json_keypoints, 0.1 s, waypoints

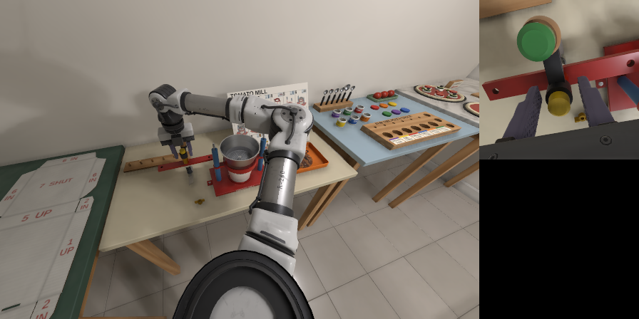R 694 247 134, 0 1 -100, 35 -94 -1, 44. Camera 251 4 567, 70 4 -71, 5 -100 0
{"arm": {"points": [693.2, 245.6, 254.5, 682.4, 276.5, 134.7, 704.9, 216.8, 134.3]}}

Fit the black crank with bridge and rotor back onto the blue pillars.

{"arm": {"points": [694.3, 245.6, 255.4, 690.1, 257.7, 135.5, 698.5, 235.5, 135.4]}}
